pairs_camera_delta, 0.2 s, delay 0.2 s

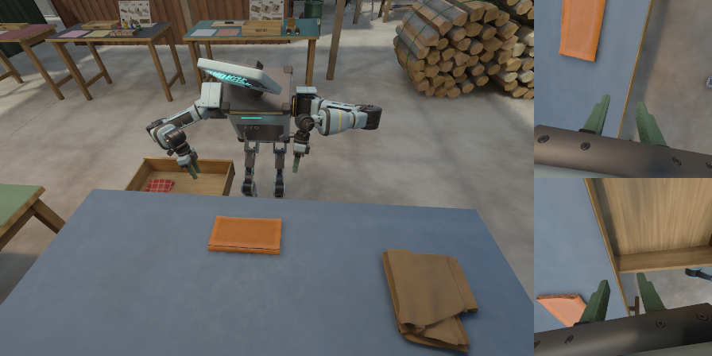R -348 -21 1197, 29 78 56, 8 -60 80, 41. L 128 -45 1113, -16 92 36, 11 -35 93, 39. Base. Camera 1736, -4 -69 -72

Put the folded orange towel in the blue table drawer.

R: position x=+7 y=-13 z=-12 rotation rx=+0.3 ry=-1.9 rz=+2.6 | L: position x=+0 y=+0 z=+0 | base forward=+0 left=+0 turn_left=+0.0
